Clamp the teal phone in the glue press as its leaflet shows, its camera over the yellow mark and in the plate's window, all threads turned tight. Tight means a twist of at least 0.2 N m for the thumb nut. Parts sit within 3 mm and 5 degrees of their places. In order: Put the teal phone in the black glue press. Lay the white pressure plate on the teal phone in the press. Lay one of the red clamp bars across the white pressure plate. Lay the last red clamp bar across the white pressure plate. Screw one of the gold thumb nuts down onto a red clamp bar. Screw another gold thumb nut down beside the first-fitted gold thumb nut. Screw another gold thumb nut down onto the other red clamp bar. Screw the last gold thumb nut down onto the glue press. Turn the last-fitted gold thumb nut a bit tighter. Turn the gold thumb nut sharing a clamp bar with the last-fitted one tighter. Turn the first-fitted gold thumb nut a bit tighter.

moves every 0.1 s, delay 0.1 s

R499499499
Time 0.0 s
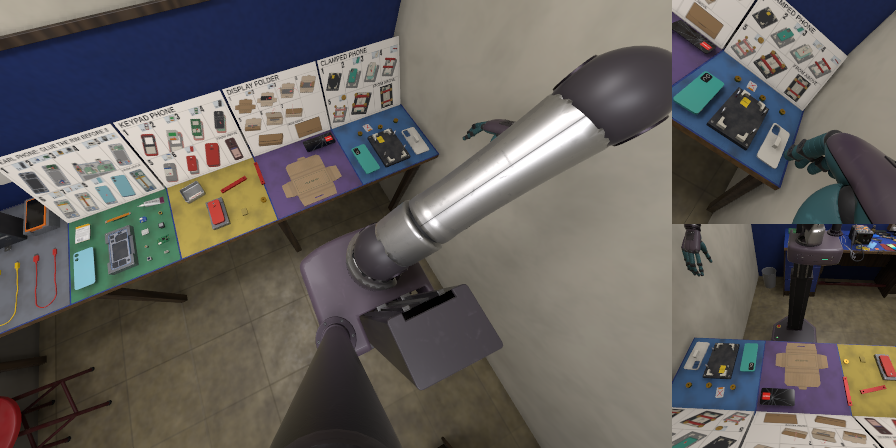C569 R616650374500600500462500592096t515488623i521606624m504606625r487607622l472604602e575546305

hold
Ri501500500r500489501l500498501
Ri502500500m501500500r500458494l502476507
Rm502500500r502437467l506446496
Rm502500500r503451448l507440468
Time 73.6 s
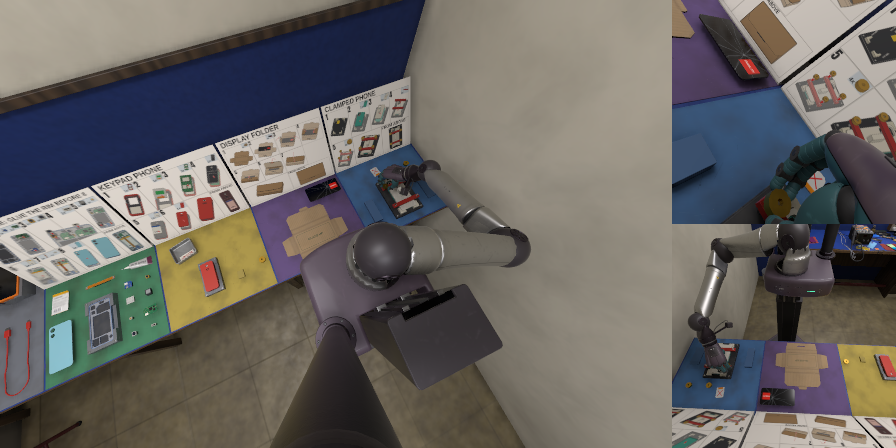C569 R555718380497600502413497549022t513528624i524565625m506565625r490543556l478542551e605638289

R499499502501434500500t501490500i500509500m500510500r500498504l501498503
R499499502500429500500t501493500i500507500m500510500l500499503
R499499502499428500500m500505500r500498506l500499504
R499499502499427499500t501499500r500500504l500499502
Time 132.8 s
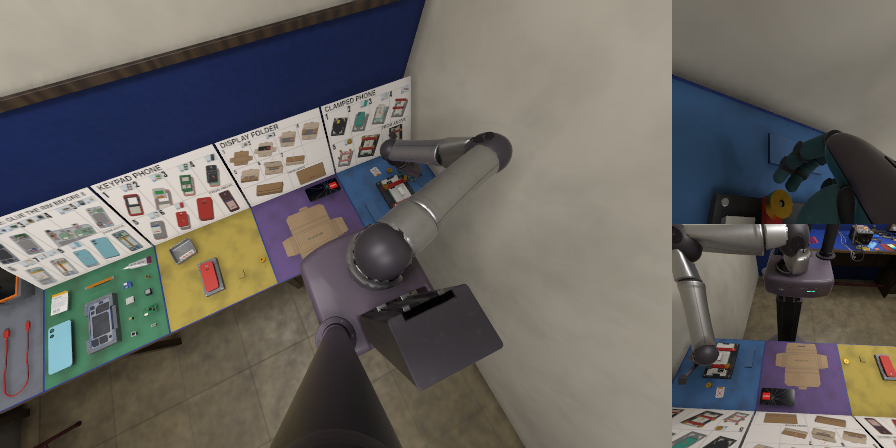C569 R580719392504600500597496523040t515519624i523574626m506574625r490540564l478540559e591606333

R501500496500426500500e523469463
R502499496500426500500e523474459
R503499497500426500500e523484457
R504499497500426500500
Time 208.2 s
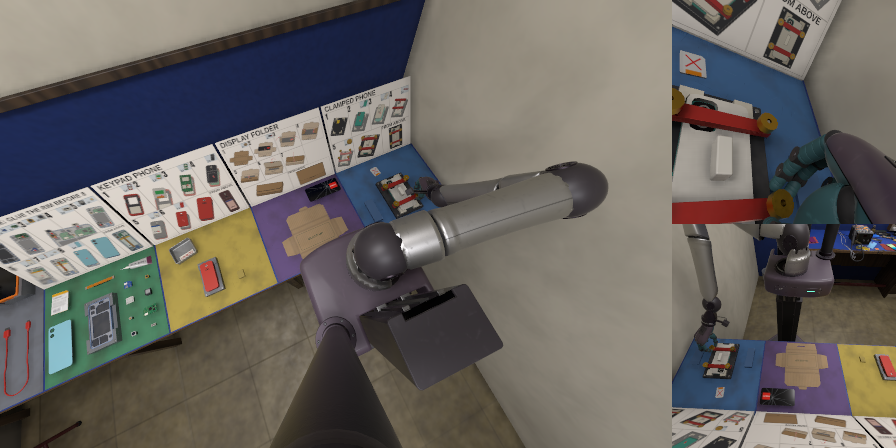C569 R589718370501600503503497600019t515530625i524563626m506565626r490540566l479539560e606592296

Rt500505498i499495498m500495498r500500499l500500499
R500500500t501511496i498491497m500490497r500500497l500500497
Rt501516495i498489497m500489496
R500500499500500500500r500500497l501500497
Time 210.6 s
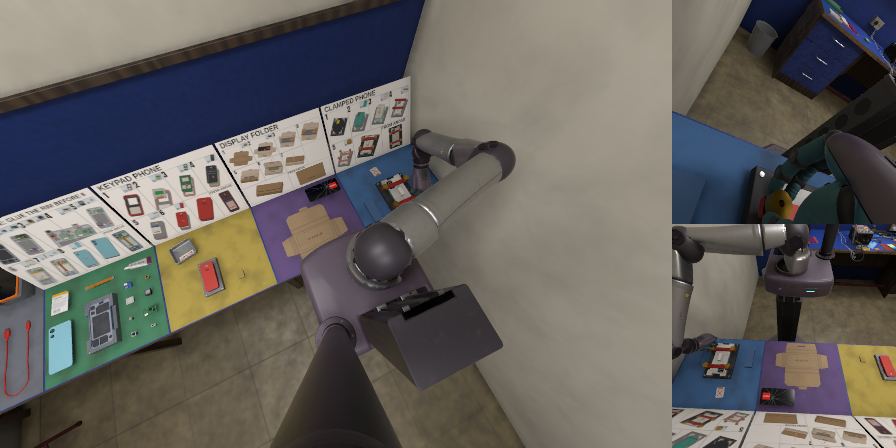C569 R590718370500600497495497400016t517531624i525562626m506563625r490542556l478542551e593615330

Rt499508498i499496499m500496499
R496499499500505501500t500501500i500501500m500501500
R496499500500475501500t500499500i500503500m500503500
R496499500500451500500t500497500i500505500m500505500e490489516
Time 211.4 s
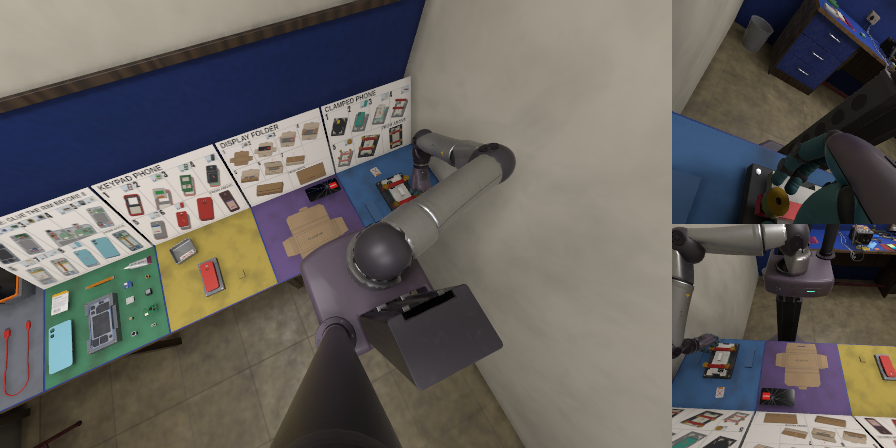C569 R590718370501600497534497406039t516520624i524575626m506573625r490540559l478541553e591609332

R497499497500427500500r500500503e497466500
R497498497500428500500i500499500r500500502l500500503
R498499497500428500500r500500502l500500502e503467489
R498499496500428500500r500500502
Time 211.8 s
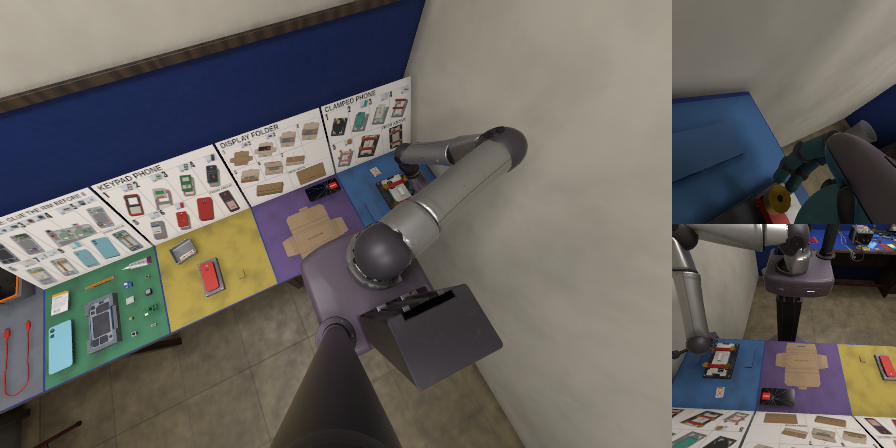C569 R589718370502600498593497464039t516520624i523574626m506574625r490540563l478540558e591597332

R499499496500427500500r500500502e509472478
R500499496501427500500e514475471
R501499496501428500500r500500501e519481463
R502499496501430500500e524488453
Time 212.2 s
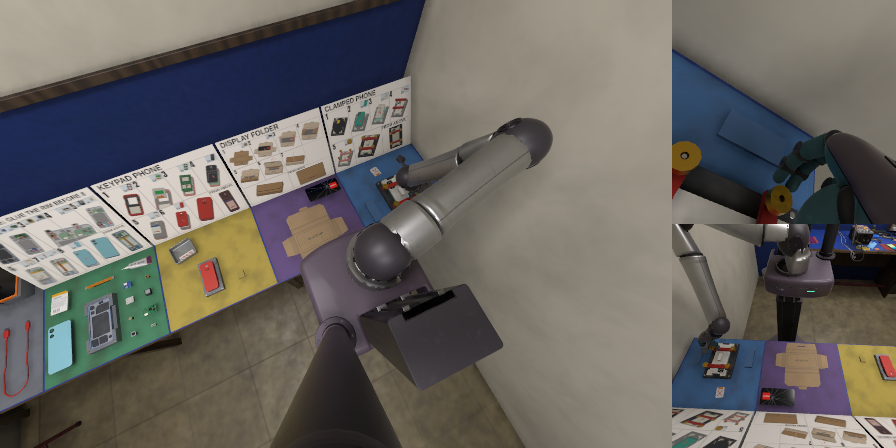C569 R589718370503600501583497556039t516520624i524574626m506574625r490540566l479539559e594588324

R503499497501434500500e527495446
R503499498501438500500
R504499499501446500500t499512500i500487500m500488500
R503499500501457501500
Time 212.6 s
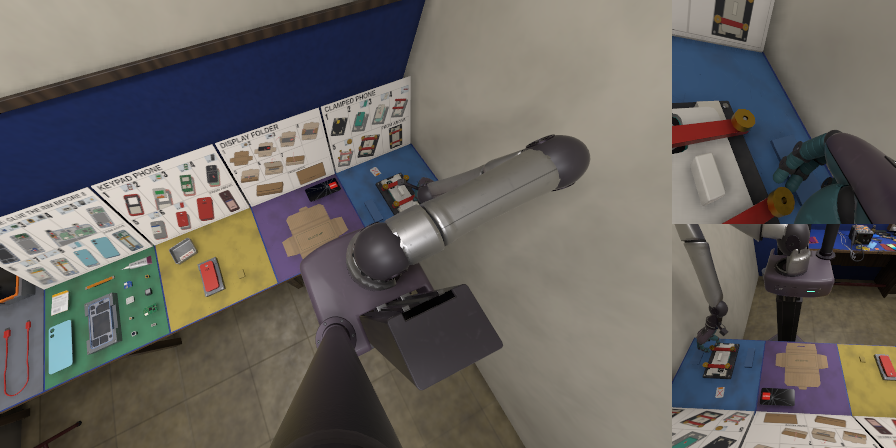C569 R589718370502600503530497595038t515520624i524574626m506574625r490540566l479539559e602588307

R502499501501471501500t500512500i500487500m500487500
Rt500504500i500498499m500501499
Rt500501499i499496499m500496498
Rt501508497i499494498m500492497r500500498l500500498
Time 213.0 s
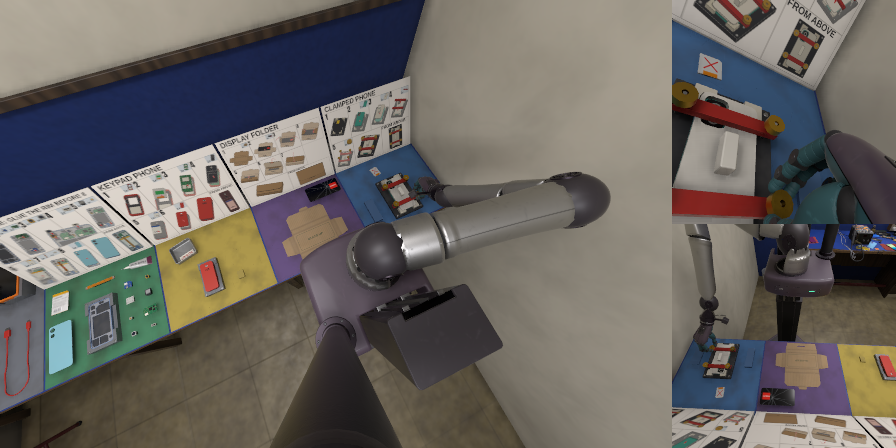C569 R589718370500600503497497600019t515531625i524563626m506568626r490540566l479539559e606593296

Rt502513495i498491497m500488496r500500497l501500497
Rt502515495i499491497r500500497
R501499500501502500500r500500497l501501497
R501499499500509500500r500500497
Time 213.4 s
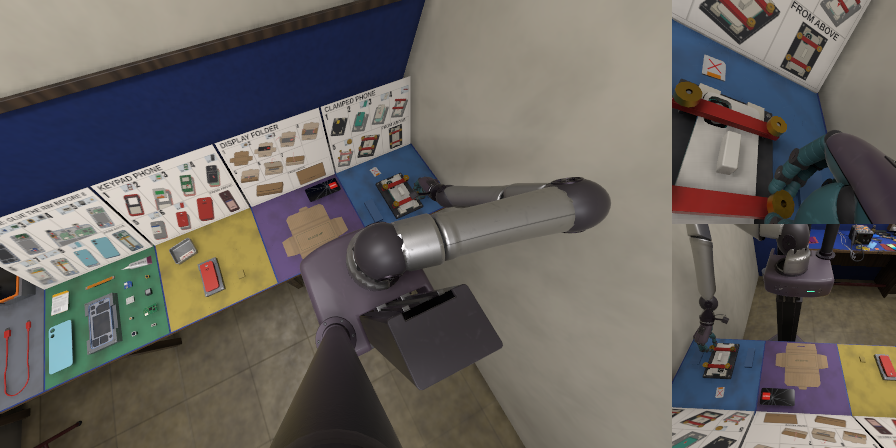C569 R589718370500600503497497600017t515532624i524561625m507566626r490540562l479540556e607593295

R502499498500519500500m499489495r500500497l500500498e490486526
R501499498500534499500r500500497l500500498e482481545
R500499498500547499500
R499499498500558499500m500489496r500501498l500501498
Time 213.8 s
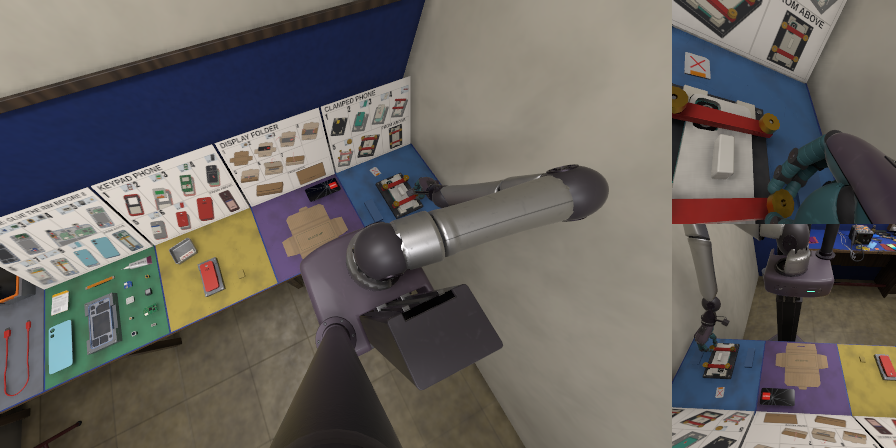C569 R589718370501600504520496598016t515532624i525561625m506566626r490540559l479540554e602588306

R498500497499565500500e469496562
R498500497499569500500
R497499498499572500500i497491497r500501499l500501499e474512547
R497499498499574500500
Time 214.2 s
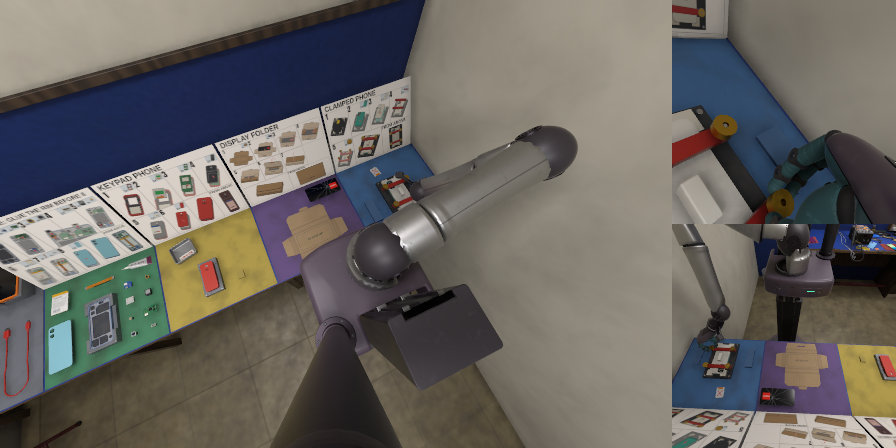C569 R589718370502600503586497551016t515533624i525562626m506566626r490541557l478541552e593588325

R497499498498575500500e486524528
R497499498498576500500r499501499l500500499
R497499498498576500500
R497499498499575500500e499535509
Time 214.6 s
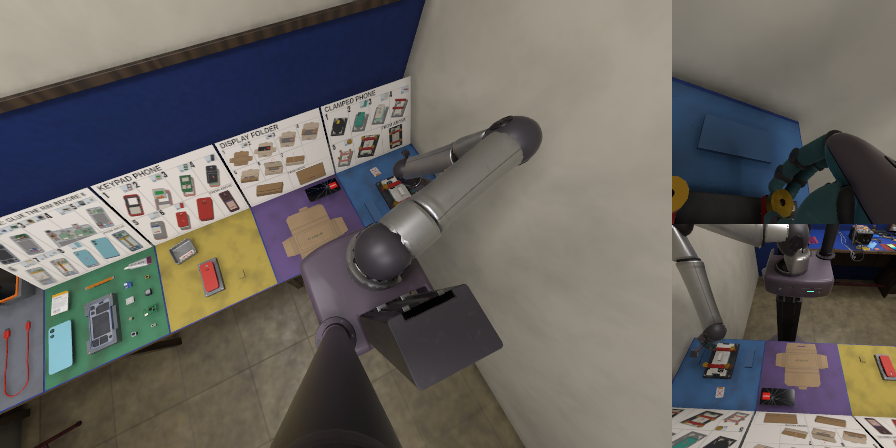C569 R590718370503600499595497468016t517532624i524562626m506565626r490542556l478542551e589596333

R498499498499575500500
R498499498499575501500t499514496r500501500
R498499498499575501500
R498499498500575501500
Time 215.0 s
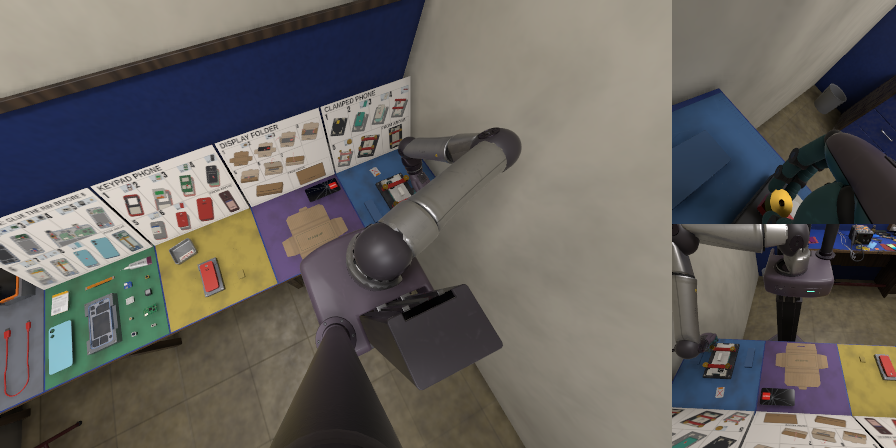C569 R590718370502600497548496412017t517532624i524562626m506564625r490543556l478542551e590608334

R498499498500573501500t498515495m500492497
R497499498500564501500
R497499499500548501500t498512496i499493498m500494498
R496499499500519501500t500504499i500498499m500498499
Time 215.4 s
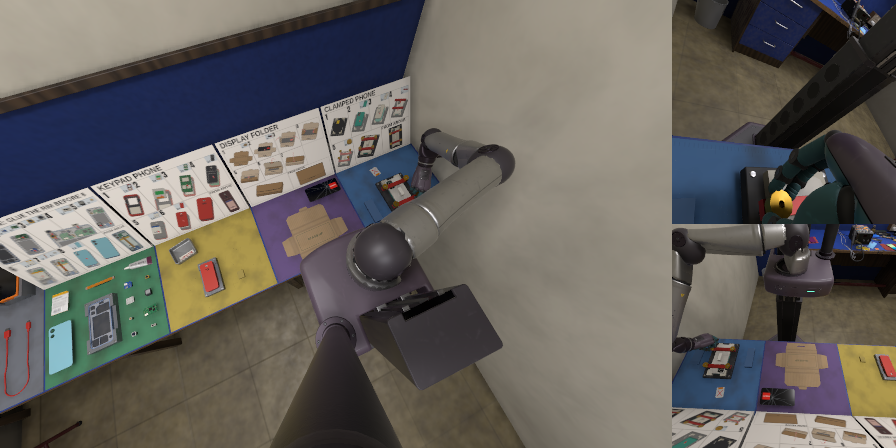C569 R590718370500600497471497404017t516531624i524561625m506564625r490543556l478542551e593616329

R496499500500490501500t501499500i500502500m500501500
R495499500499462501500t501498500i500504500m500503500
R495499500499443500500t500496500i500505500m500505500
R496499499499432500500t498490500i500512500m500509500r500498503l500499504e489477514
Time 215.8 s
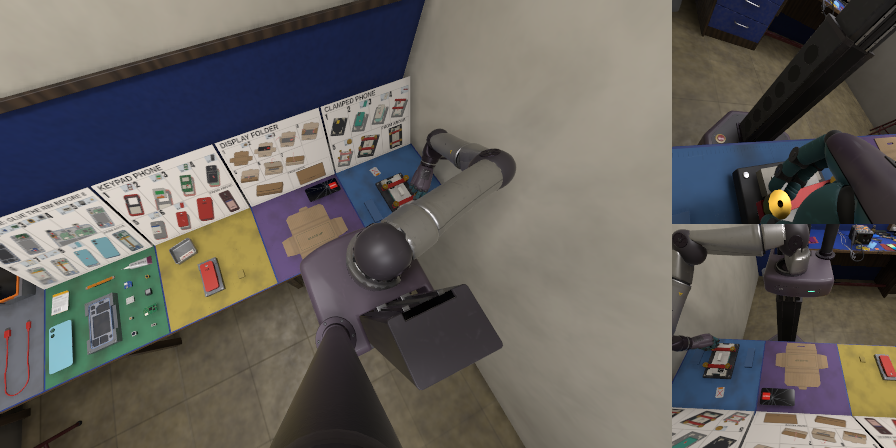C569 R590718370499600497484497401022t518528624i525564625m506566625r490543556l478542551e592613332

R497498499500427500500t498490500i499510500r500499503l500499503
R497498498500426500500t498495500i499506500r500498506l501498505
R498498498500426500500r500500504l500500503
R497499497500427500500i500499500r500500504l500501503
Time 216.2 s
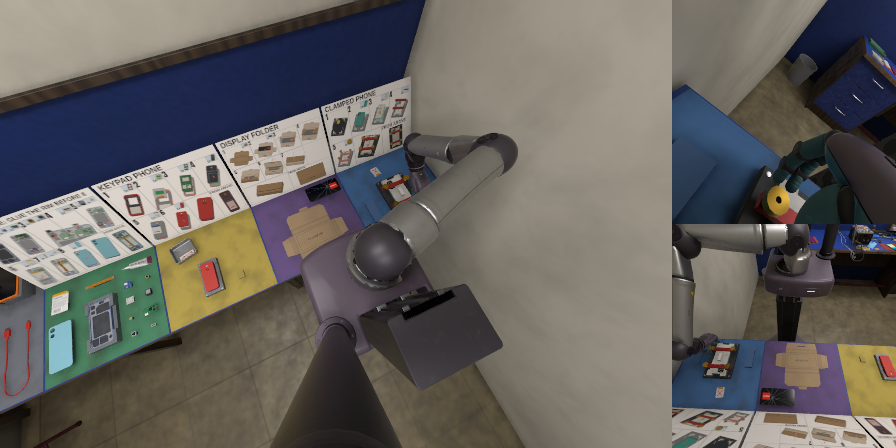C569 R589718370502600497563497423040t515519624i524574625m506574625r490541561l478540555e589603334

R497499497500427500500t500501500r500500502l500500502e500468493
R497499496500427500500r500500502
R498499496500427500500r500500502e508472481
R499499496500427500500l501500501e512475475
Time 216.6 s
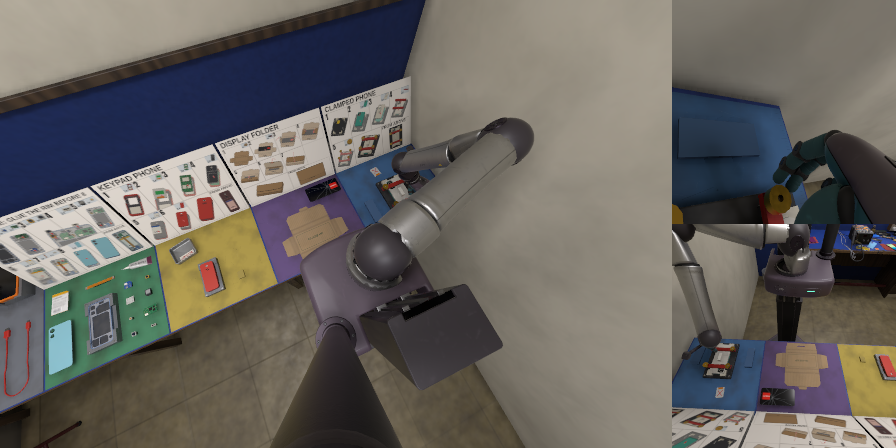C569 R589718370503600499600497509039t515520624i524574625m506574625r490541565l478540558e590592331

R501499496501428500500r500499501e518481466
R503499497501430500500e523486458
R504499497501432500500l500499501
R504499498501436500500e531502440
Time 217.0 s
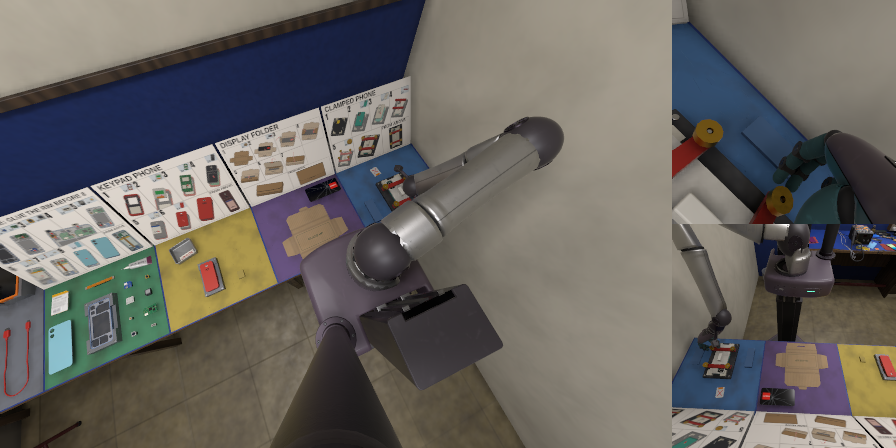C569 R589718370502600502561497580039t515520624i524574625m506574625r490540566l479540559e596586319

R504499499501442500500t500506500i500494500m500494500e532511434
R503499500501453500500t500512500i500488500m500488500e529519436
R502499500501465501500t500512500i500488500m500488500
R501499501501480501500t500510500i500494500m500496500
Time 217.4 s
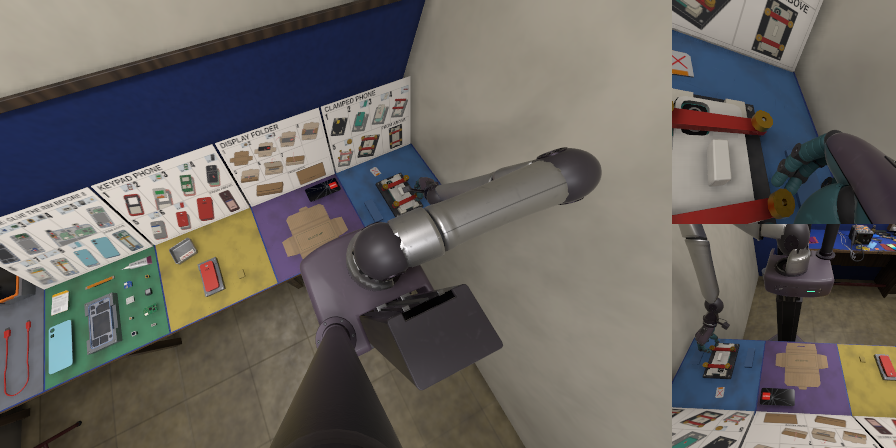C569 R589718370501600503505497600020t515530625i524564626m506566626r490540566l478539559e605590300

R501499500501491501500t500503500i500500499m500502499
Rt500502499i499495499m500495498
Rt501508497i499492498m500490497r500500498l501501498
Rt501510497i499491498m500489497r500500497
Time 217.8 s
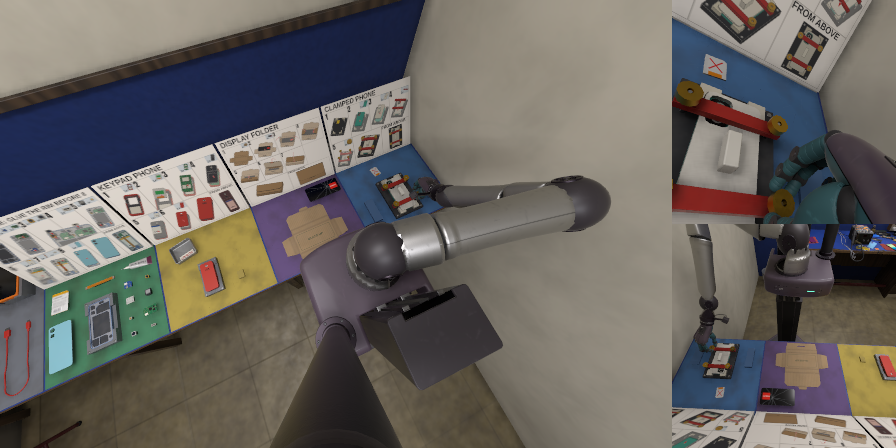C569 R589718370500600503496497600017t515532624i524563626m506566626r490540565l479539559e607593295

Rt501512496i498491498r500500497l501501497
R501499500500505500500t501515495i498491497m500489496r500500497
R502499499500513499500r500500497l500500498
R502499499500526499500r500500497l500500498
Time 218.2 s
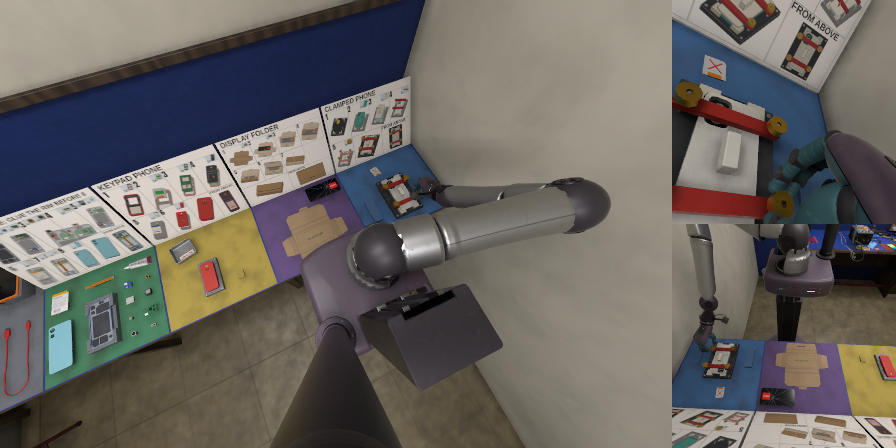C569 R589718370500600503498497600016t516532624i524562626m506565626r490540562l479540556e606592297

R501499498500540499500r500500497l500500498
R500500498500553499500r500501497l500501498e471484562
R499500497500561499500
R498500497499567500500r500501498l500501498
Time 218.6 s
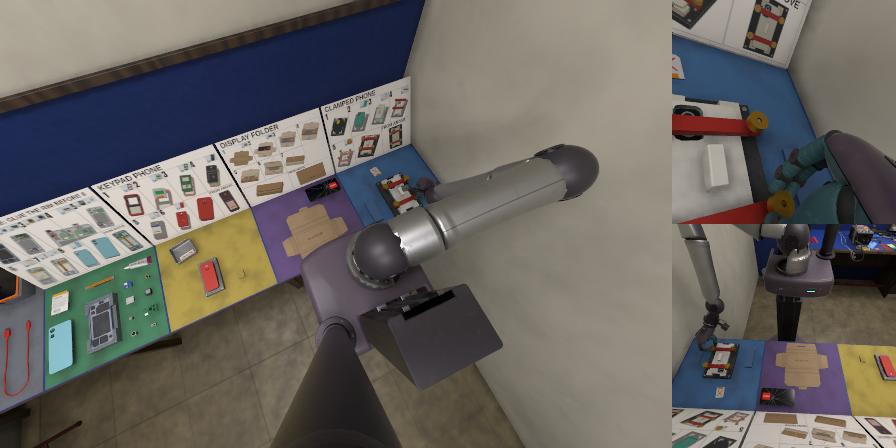C569 R589718370501600503550496586016t515533624i524561625m507565626r490541558l478541553e598586316

R498499497499570500500e469505552
R497499497499572500500
R497499497498573500500i498491497m499488495r500501499l500500499e481519533
R497499497498574500500
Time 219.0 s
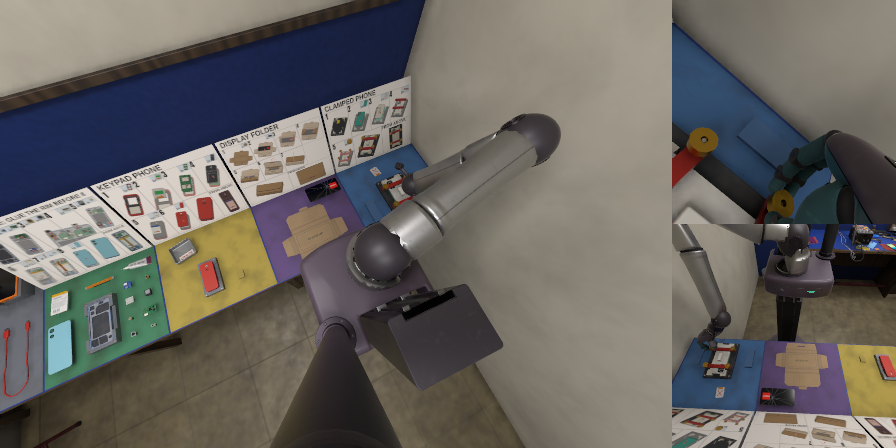C569 R589718370503600502594497533016t516533624i524562626m507566626r490541557l478541552e589589331

R497499497498575500500e494529517
R497499497499575500500r499501499
R497499497499575501500
R497499498499575501500
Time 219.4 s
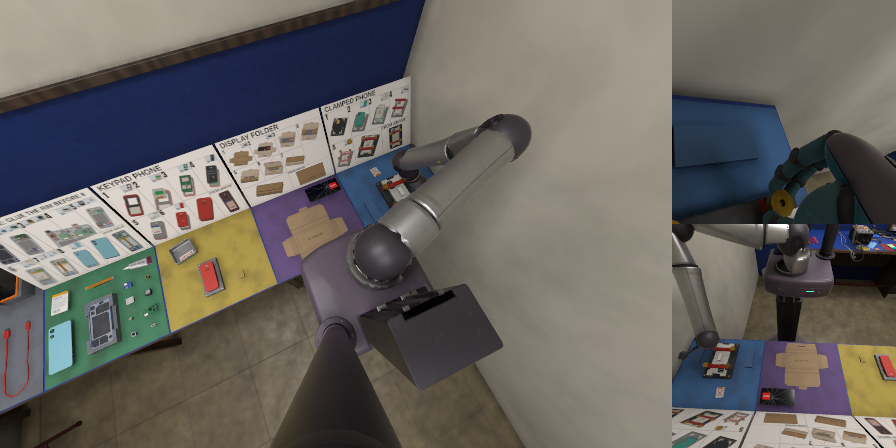C569 R590718370503600499587497451016t517532624i524562626m507565626r490542556l478541551e587599335

R497499498499575501500e507536496
R497499498499575501500t498515495m499490497
R497499498499575501500
R497499498500570501500
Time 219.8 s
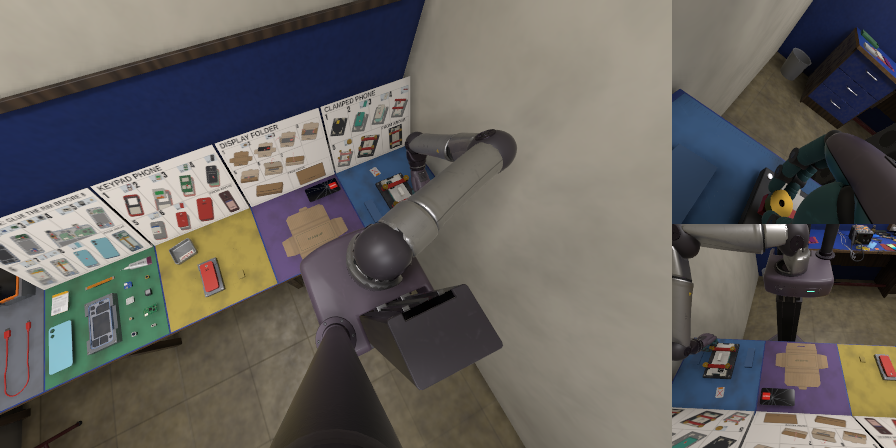C569 R590718370501600497520497402016t518532624i524562626m506564626r490543556l478541551e590610333

R497499498500558501500
R496499499500537501500t499509497i499495498m500495498
R496499500500508501500t500501500i501500500m501500500
R495499500500478501500t500499500i500503500m500503500
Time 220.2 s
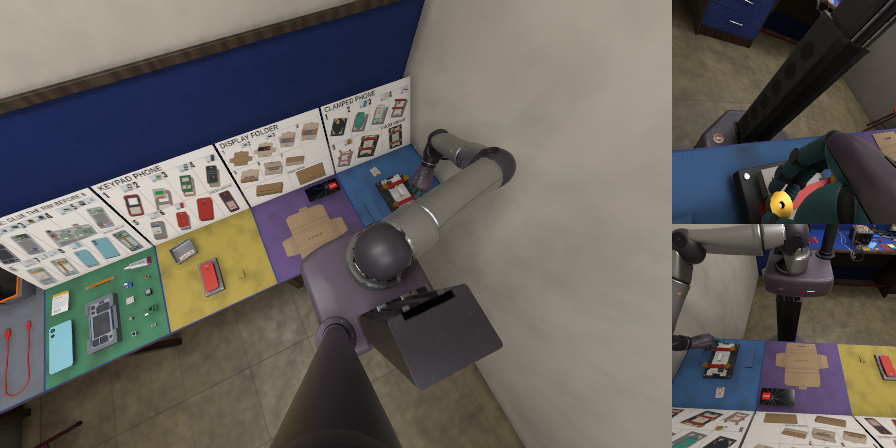C569 R590718370499600497460497408017t517530624i524561625m506563626r490543556l478541551e593615329

R495499500500453501500t500497500i500505500m500505500
R496499500499438501500t498492500i500510500m499509500r500499502l500500501
R497499499499430500500t497490500i499512500m500509500r500499504l501499504
R497499499500428500500t498493500i499507500l500499503
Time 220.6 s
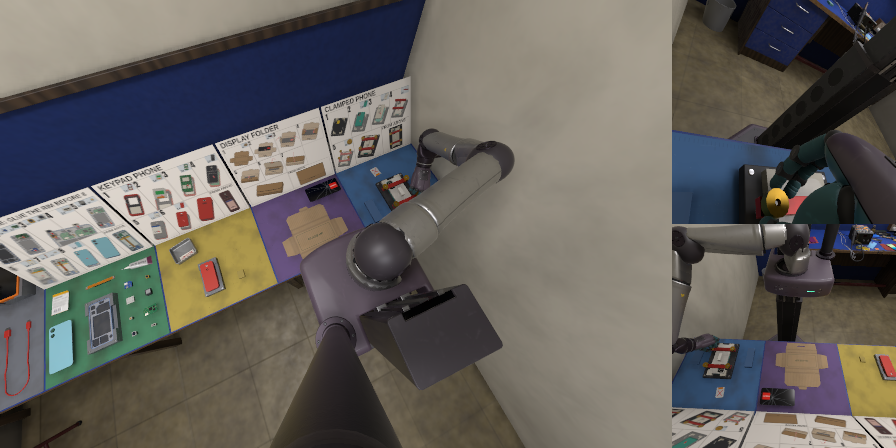C569 R590718370500600497512497401031t517524625i525570625m506571626r490542557l478541552e589609334

R497499498500427500500t498498500r500499506l501498505e493466504
R497498498500427500500i500499500m500500499r500500504l500500503
R497499497500427500500r500501503l500500503
R497499497500427500500r500500502l501500502e500467492
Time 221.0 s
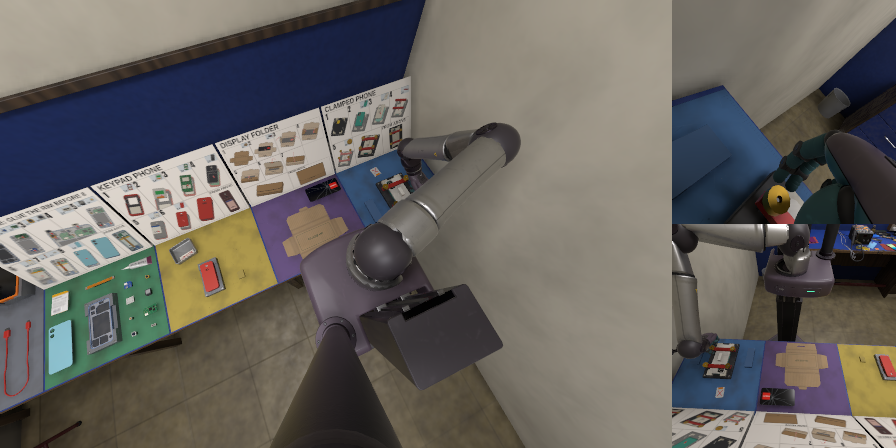C569 R589718370502600498583497444040t515520625i524574625m506574625r490541563l478540557e587597336

R497499496500428500500l501500501
R498499496501428500500l501500501e509474481
R500499496501429500500r500499501e514479474
R501499496500431500500l500499501e521484465
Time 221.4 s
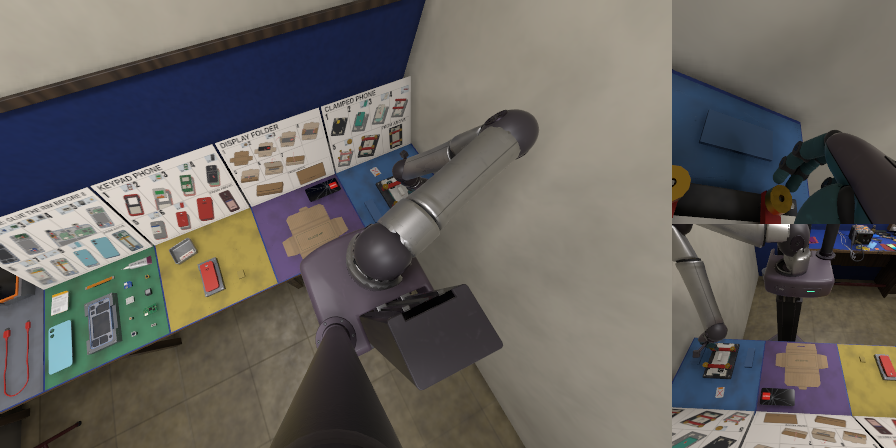C569 R589718370503600500597497525039t515520625i524574625m506574625r490541565l479540559e589588331

R503499496500432500500r500499501e526490456
R503499497501435500500r500500501e531496447
R504499498501438500500
R503499499501446500500t500511499i500491500m500491500
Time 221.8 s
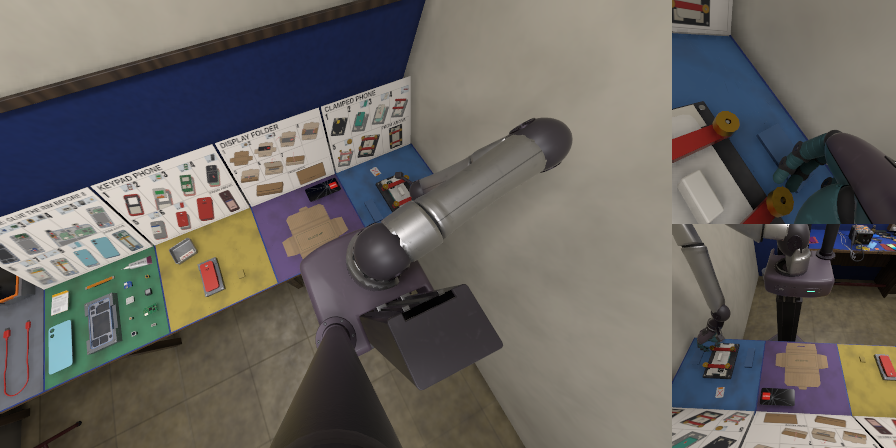C569 R589718370502600502550497586039t515520625i524574625m506574625r490540566l478539559e598586316

R502499500501457501500t500513499i500488500m500489500
R502499501501470501500t500512500i500488500m500488500
R501499501501483501500t500499500i500501500m500500499
Rt501503498i499501499m500499498r500500498l501500499
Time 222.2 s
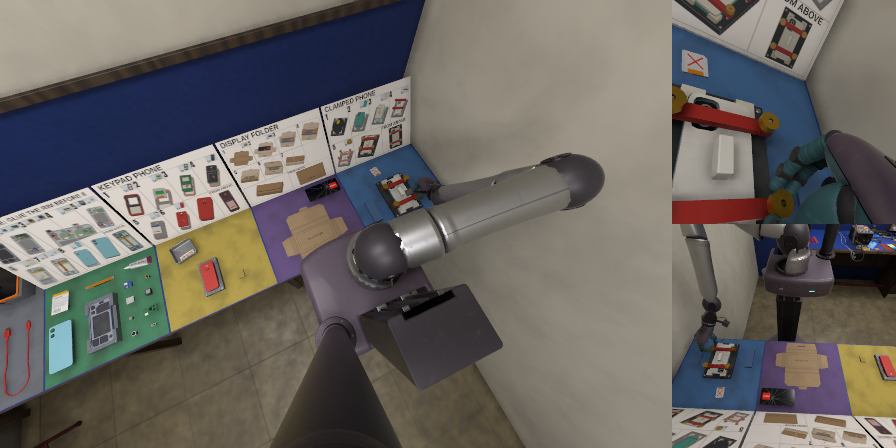C569 R589718370501600503503497600019t515530625i524563626m506566626r490540566l478539560e605590300

R500500500t501510496i499497498m500496497r500500497l501500497
Rt501513496i499494498m500493498r500500497
Ri499494499m500492498r500500497l501500497
Rt501507498i500496499m500494498r500500497
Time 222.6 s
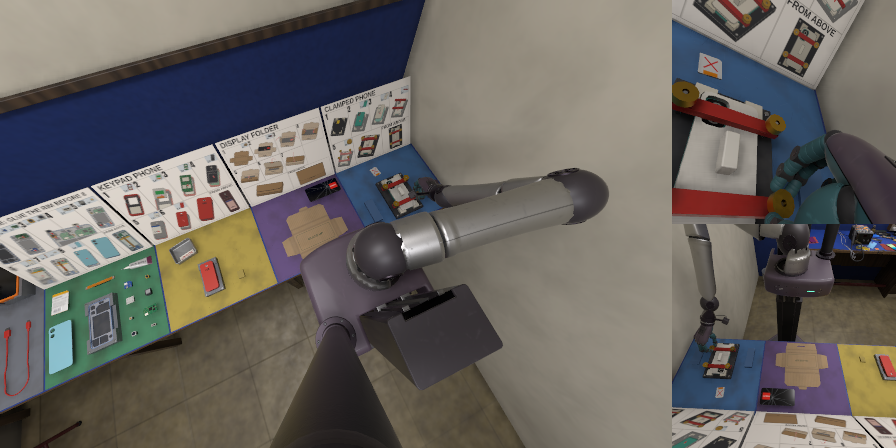C569 R589718370500600503500497600018t515532623i523563625m506567625r490540563l479539557e606591298

Rm500494498r500500497l501501498
Rt501508498r500500497l500500498
R500499501i499497499l500500498
Rt500509498r500501497l500500498
R500499501
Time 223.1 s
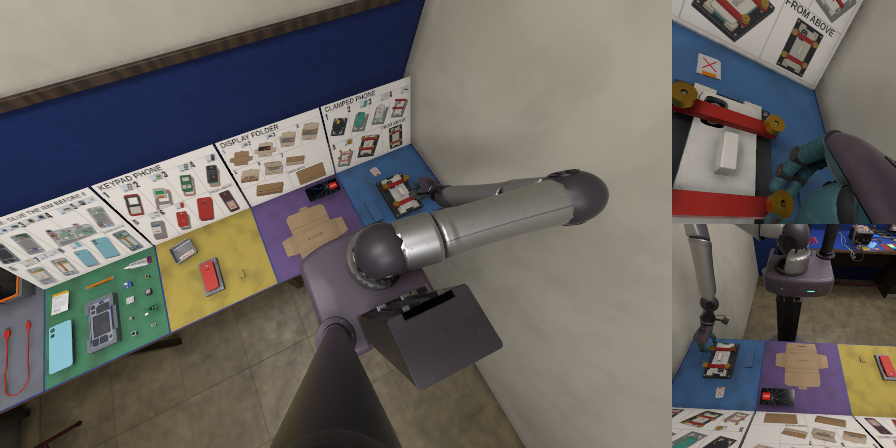C569 R590718370500600503500497600018t515531624i524563625m506566625r490540558l479539553e606592299

Rt501511497l500501499
Rt501513496i499496499m500494498r500501499l500501499
Rt501514496i499495499m500493498l500501499
Rt501515496r500501499l500501499
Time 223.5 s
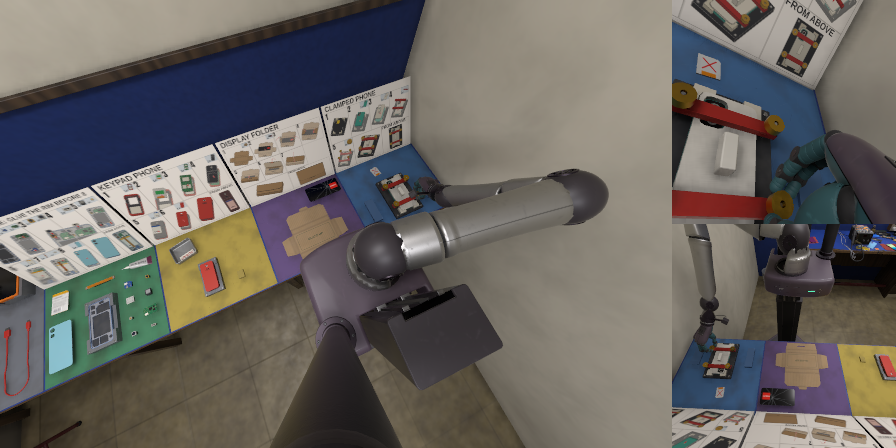C569 R590718370500600503500497600018t515531624i523563625m506566625r490541557l478540552e606592299

R501499500500507500500r499501499
R502499499500515499500r499501499l500501500e491489521
R501499499500528499500
R500500498500541499500
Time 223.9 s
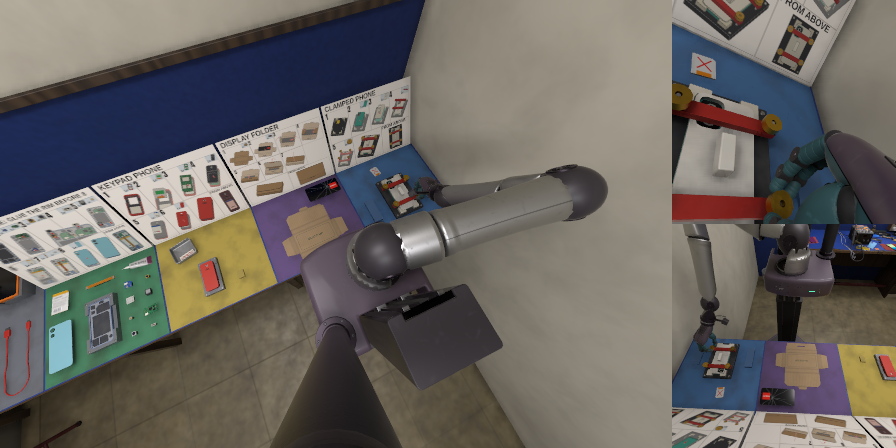C569 R590718370500600503510497599018t516531624i524563625m506566625r490542556l478542551e603589304

R499500498500553499500
R498500498499561499500e465493563
R497500498499566499500
R496500498499569500500e469507549
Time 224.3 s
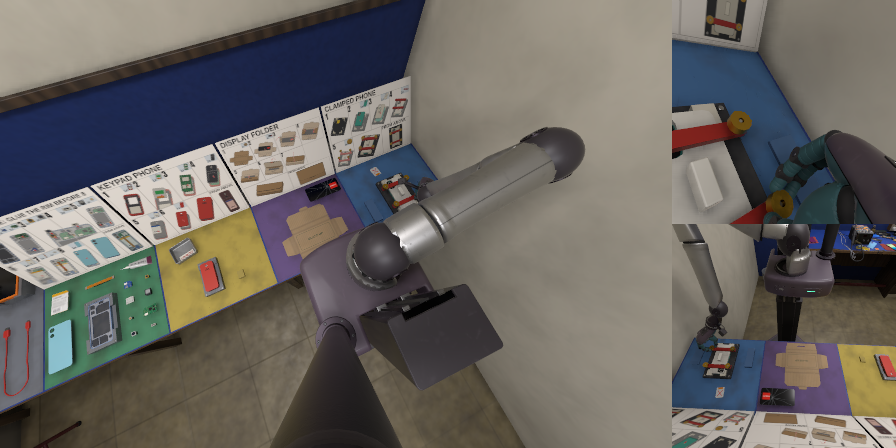C569 R590718370502600503564496576018t516532624i524563625m506566625r490542556l478542551e593586324

R496500499499572500500e474513540
R497500499498573500500t500513496i499494498m499491497r500501500e482520530
R497500499498574500500
R497499499498574501500
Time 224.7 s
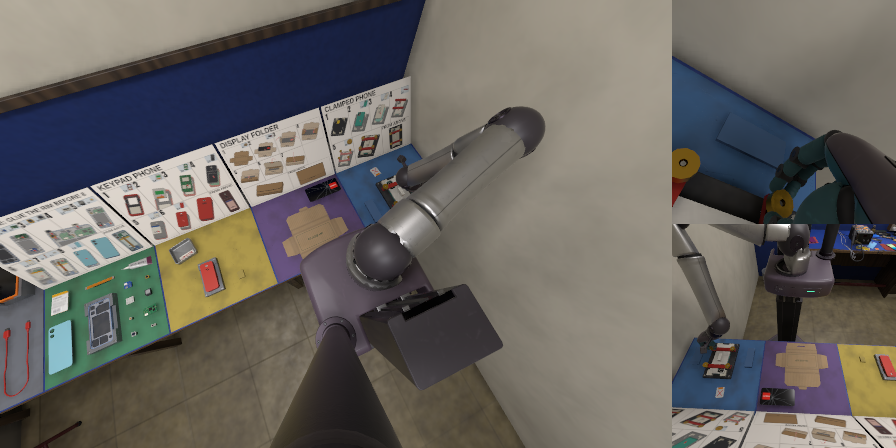C569 R590718371503600501600497504017t516532624i524563625m506566625r490543556l478542551e586591335

R498499499499575501500e500534509
R498499499499575501500
R499499498499574500500
R499499499499574500500
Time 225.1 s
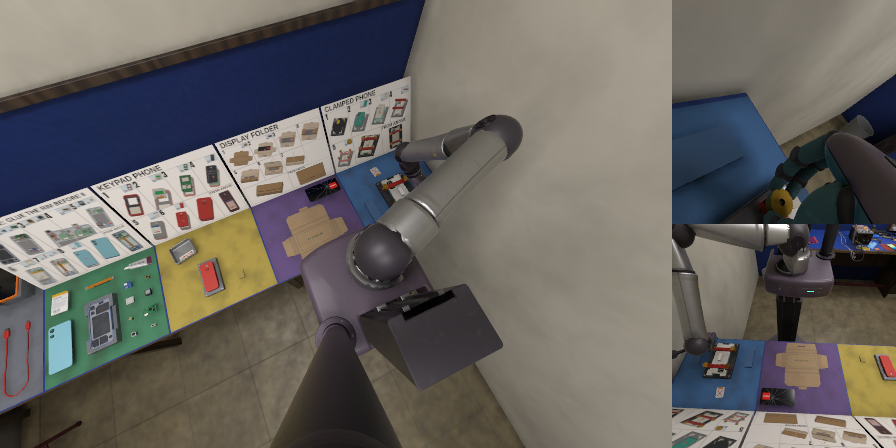C569 R590718371502600498567497426017t516532624i524564625m505565625r490543556l478542551e587602337

R499500498500574500500
R499500498500574501500t498513496i498492498m501493497
R498499498501565501500
R498499498500553501500t497512496i499493498m500494498
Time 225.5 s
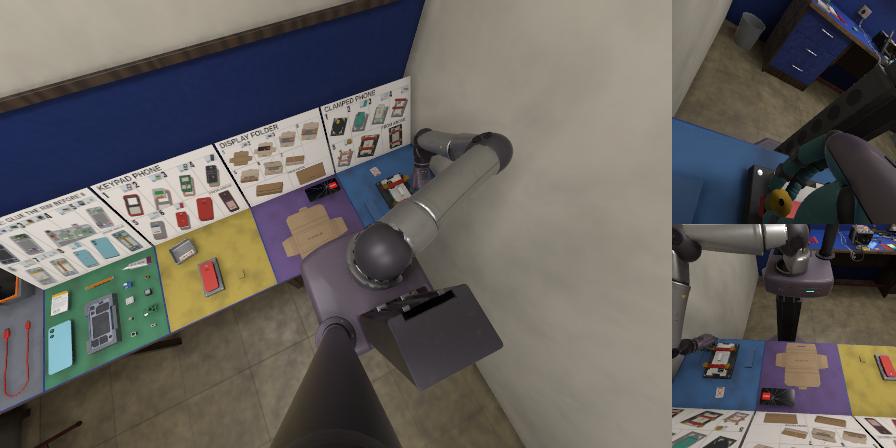C569 R590718371500600496478496402017t517532624i524563625m506564625r490543556l478542551e590612333

R497499499500526500500t499506498i499497499m500497499
R497499500500498500500t501500500i500501500m499501500
R496499500501468500500t500498500i500504500m500503500
R496500500501447501500t500497500i500505500m500505500
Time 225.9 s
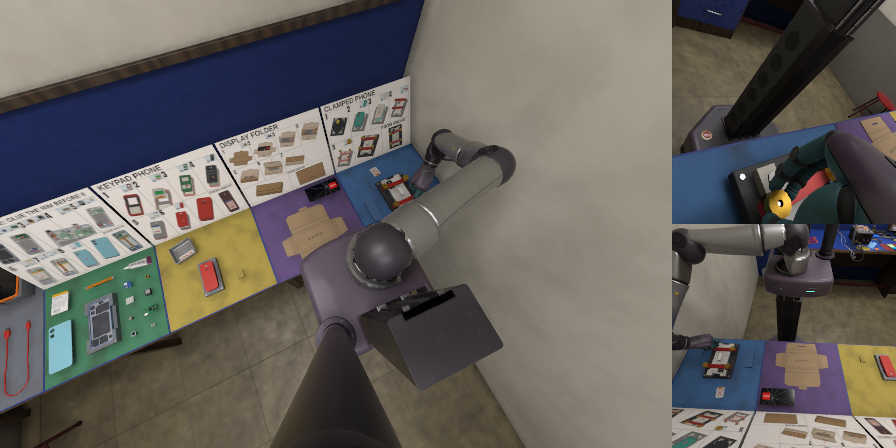C569 R590718371499600496462496408020t518530624i524565625m506565625r490543556l478542551e591613332

R498500499500434500500t499491500i499509500m500508500r500499502l500499501
R499500499500428500500t498490500r500498506l501498505e487474514
R499499498500427500500t498493500i500504500m500504500r500499504l500499503
R498499498500426500500t499498500r500497504l501498504
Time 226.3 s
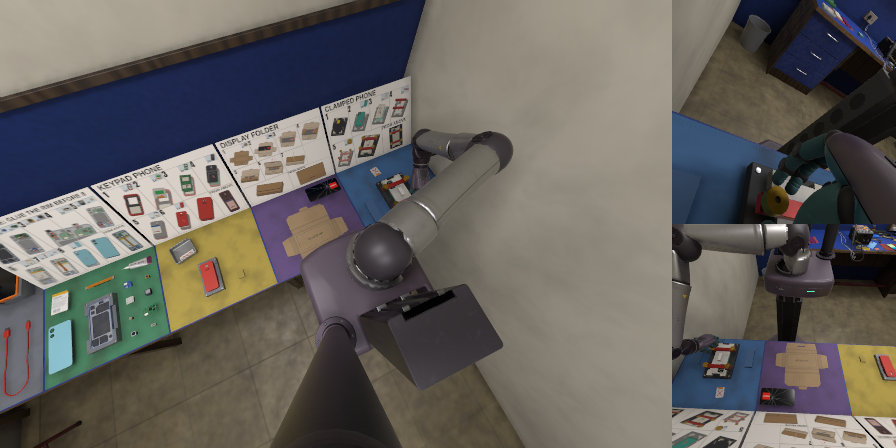C569 R590718371501600497543496410039t516520624i524574625m506573625r490541561l478540555e588605336

R497499498500427500500r500498504l501498503
R497499497501427500500e496467497
R497499497501427500500l500500502
R497499496500427501500r500501501e503469487
